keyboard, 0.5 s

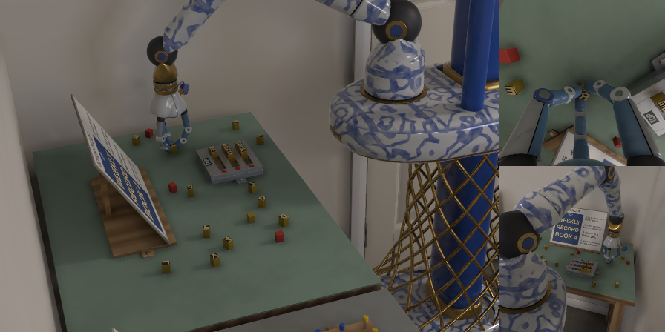R -242 965 1816, -1 100 0, 59 1 -81, 10, tips 0 -9 144, 13 5 146, -15 5 146. Base. Camera 990, -2 50 87, 100 5 0

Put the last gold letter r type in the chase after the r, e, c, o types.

> d6 r48 s4 i1 e7 x10 thumb 0 -3 1 index 4 3 2 middle -4 2 2
